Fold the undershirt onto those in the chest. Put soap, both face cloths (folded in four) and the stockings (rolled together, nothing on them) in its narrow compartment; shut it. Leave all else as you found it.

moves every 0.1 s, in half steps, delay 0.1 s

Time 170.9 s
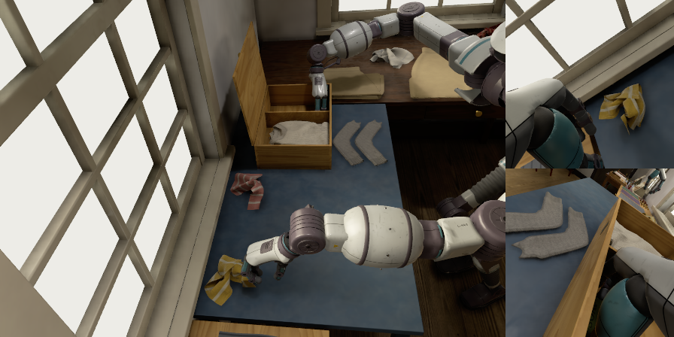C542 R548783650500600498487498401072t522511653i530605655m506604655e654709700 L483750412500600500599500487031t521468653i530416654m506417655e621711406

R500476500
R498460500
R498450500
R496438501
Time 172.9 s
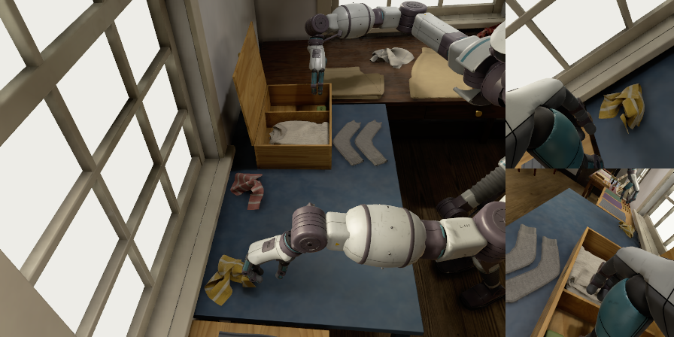C542 R545744640500600499473499404064t522515653i530600655m506600655e652707700 L485749413500600500599500489039t521471654i530412654m506412655e623711403

R483458403502534500500t500511500i500494500m500495500 L521492503500494500500t500503500
R482464402500532500500t500503500i500495500m500495500 L522492507500494500500
R481474398500532502500t499502500i500496500m500497500 L522492507500494500500
R481484396500530502500i500498500m500499500 L522492507502494500500
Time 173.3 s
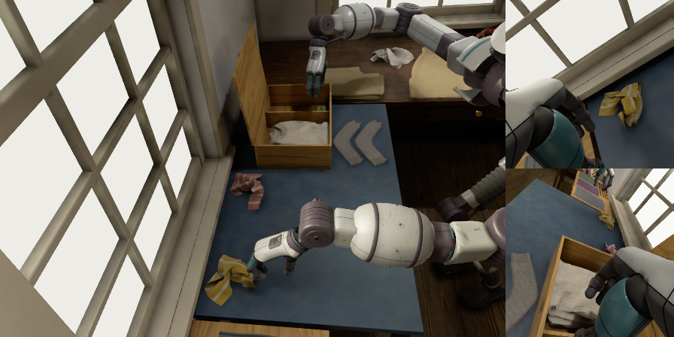C542 R541737620500600500452501412048t522523653i530592655m506592655e645707698 L489747414500600500600500494044t521474653i530410654m506409655e627711399

R479494394500530500500t500508499i500494499m500497499 L522492505502494500500
R479498394498530500500t500502500i500499500m500499500 L523492503500492500500
R479502394498528500500t500505499i500496499m500497499 L522492505500494500500
R479502396500528502500t500498500i500502500m500500501e433502468 L522490507500494500500
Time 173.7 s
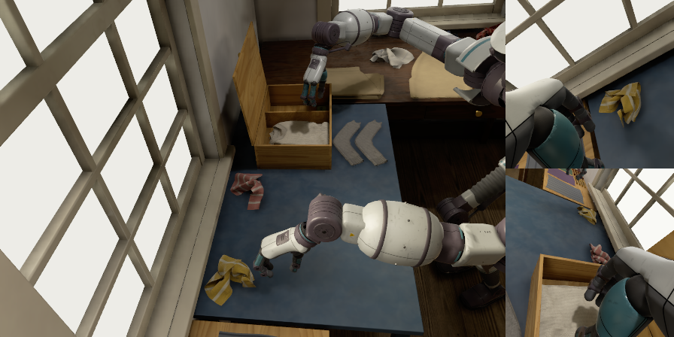C542 R537736602501600500437501423042t521527653i530589654m506590654e636709694 L493746415500600500600500498045t521474653i530410654m506409655e630711395

R479502394500526502500e428498461 L522490507500494500500
R477500395500526502500m500501500 L522492505500494498500
R477502395500526500500 L521494503502494498500
R475502395500526502500 L520492506502494500500
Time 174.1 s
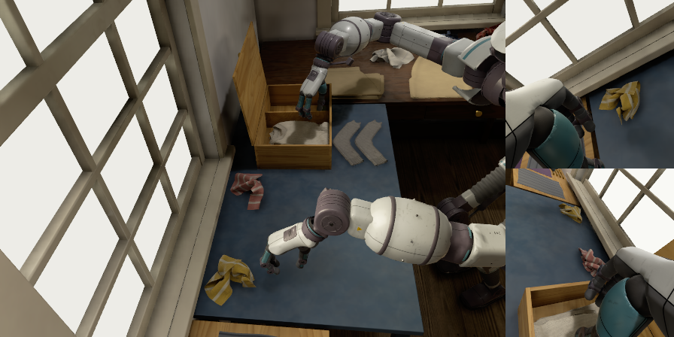C542 R532736581501600500423501436043t521526653i530590654m506590655e622709686 L498744416500600500600500502045t521474653i530410654m506409655e634710392

R475504395500524502500 L522492507500494500500e521488483
R477504397500524502500e418500428 L524490505500494500500e519488484
R477502397500524500500e420492424 L524490505500494500500
R475500397500522502500 L522490507500494500500
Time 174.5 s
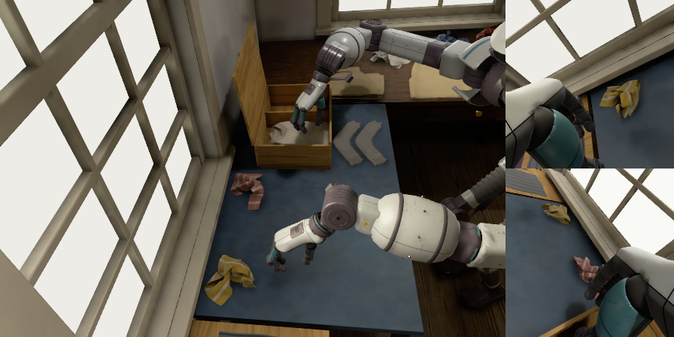C542 R527736560501600500413501450044t521526653i530590654m506590654e604711673 L502742417500600500600500507045t521474653i530410654m506409655e638709389

R473504395500520502500 L522494505500494498500
R473506397500520502500 L520492506500494498500
R476504409500518502500e441492419 L518492506500494500500
R480504427500514502500 L515492505
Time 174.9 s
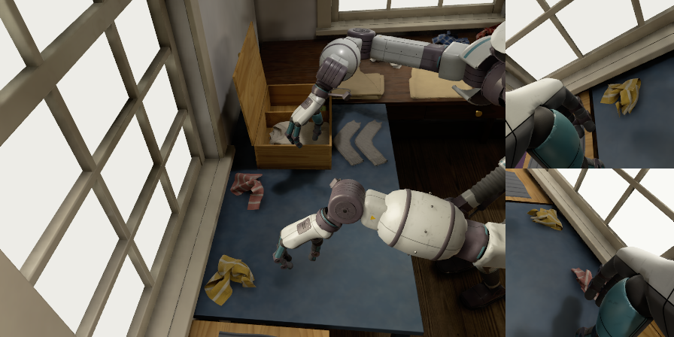C542 R522737539500600500407500464044t521526653i530590654m506590654e589710656 L507741418500600500599500511045t521474653i530410654m506409655e641708387

R486502446500510502500 L513494503502496500500
R491502461500506500500 L509496502
R493502479
L502500500
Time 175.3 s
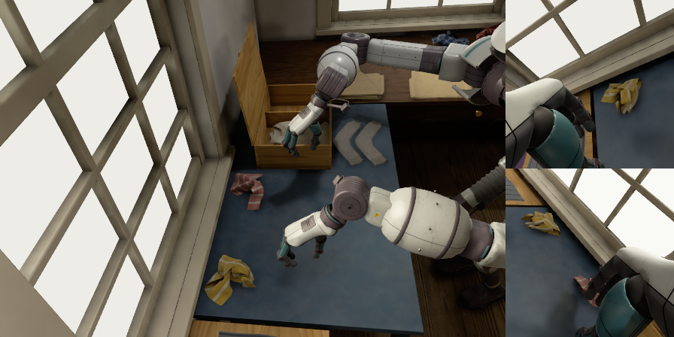C542 R519737529500600500405500470044t521526653i530590654m506590654e581709644 L509740419500600501599500513045t521474653i530410654m506409655e642707386

hold
hold
hold
B500501499
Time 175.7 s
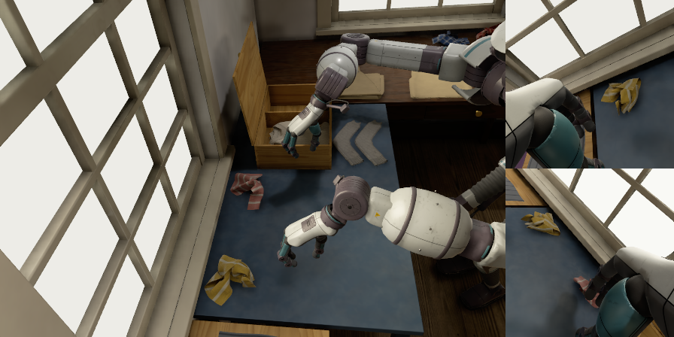C542 R519737528500600500405500470044t521526653i530590654m506590654e581709643 L509740419500600501599500513045t521474653i530410654m506409655e643707385

B502503498
B503507496
B505511493
B507515490
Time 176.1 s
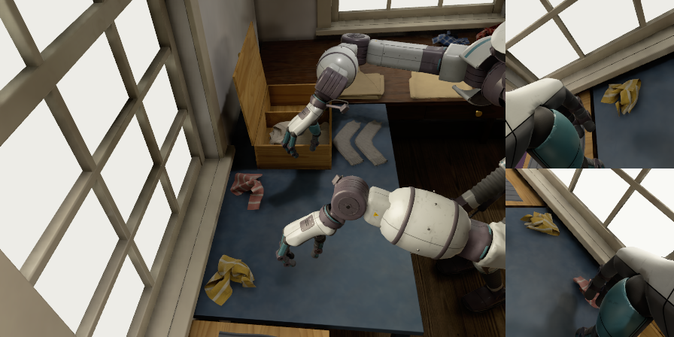C542 R518737528500600500405500470044t521526653i530590654m506590654e581709643 L508740419500600501599500512045t521474653i530410654m506409655e642707384

B509519488
B510522486
B511525484
B513528482
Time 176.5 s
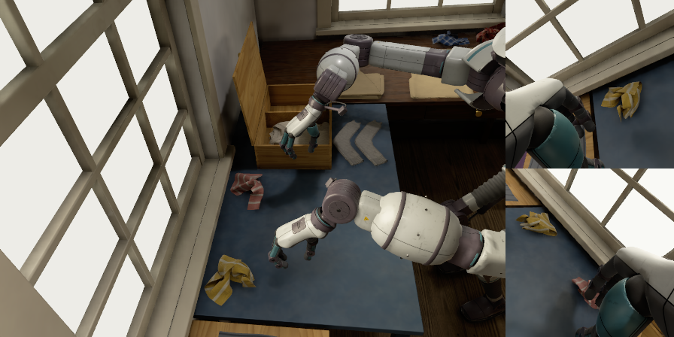C542 R516737527500600500404500474044t521526653i530590654m506590654e583709640 L502740418500600501600500509045t521474653i530410654m506409655e636707379

L500500500 B515531480
B516534478
B517536476
B518538475
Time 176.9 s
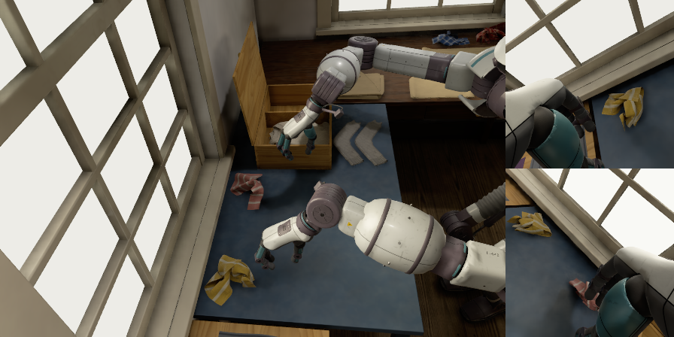C542 R514737525500600500402500479044t521526653i530590654m506590654e586709634 L493740417500600501600500503045t521474653i530410654m506409655e624707371

B519539475
B519540474
B519541474
B519541473
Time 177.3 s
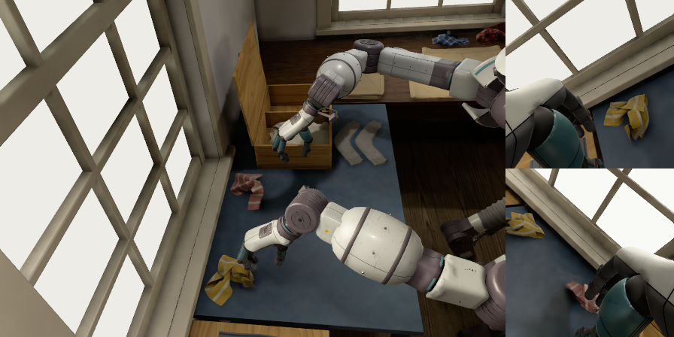C542 R510737523500600500401500486044t521526653i530590654m506590654e590709626 L482740416500600501600500496045t521474653i530410654m506409655e610707362

B520542473
B520541473
B520541473
B519540474
